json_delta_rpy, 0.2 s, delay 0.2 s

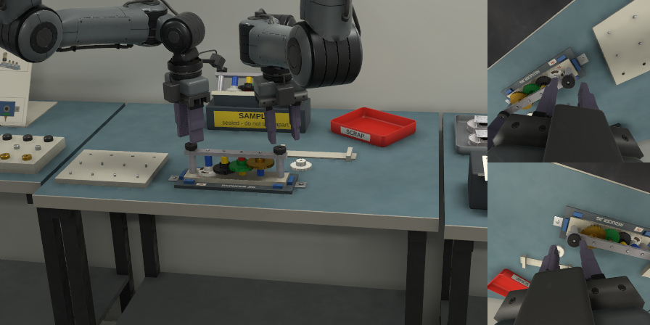R 363 -114 108, 6 -3 -100, -42 91 -5, 37. L 355 77 105, 0 0 -100, 67 74 0, 37. Base. Camera -1122 -388 693, 89 22 -39, 22 -98 -4

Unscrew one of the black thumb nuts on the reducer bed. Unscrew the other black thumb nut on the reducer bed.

{"right": {"position": {"x": -2.2, "y": 2.6, "z": -0.9}, "rotation": {"roll": 0.8, "pitch": 0.8, "yaw": -6.6}}}
